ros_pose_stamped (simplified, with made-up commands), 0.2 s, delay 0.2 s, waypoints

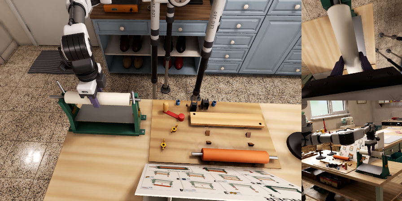R 732 -127 177, -1 0 -100, -94 -33 1, 44. Base. Camera 1031 214 707, -55 -25 -80, -38 92 -2
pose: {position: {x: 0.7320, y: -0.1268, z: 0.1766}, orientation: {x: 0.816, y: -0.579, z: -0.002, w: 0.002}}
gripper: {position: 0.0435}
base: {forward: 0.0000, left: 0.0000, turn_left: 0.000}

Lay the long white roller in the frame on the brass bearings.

pose: {position: {x: 0.7315, y: -0.1260, z: 0.1206}, orientation: {x: 0.813, y: -0.582, z: 0.001, w: -0.003}}
gripper: {position: 0.0349}
base: {forward: -0.0001, left: 0.0005, turn_left: 0.000}
